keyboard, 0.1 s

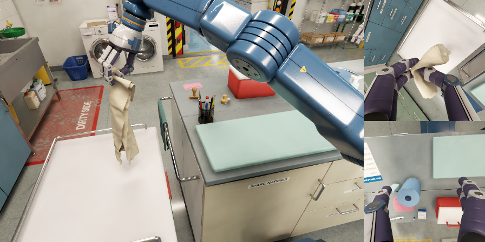R 741 254 855, 0 100 0, -98 0 -21, 126, tips 0 -75 146, 12 74 147, -12 74 147. L -196 253 551, -44 88 -16, 57 41 71, 0, tips 0 -4 142, 12 -17 145, -12 -17 146. Camera 676, -2 59 80, 100 3 0

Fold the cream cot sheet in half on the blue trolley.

-
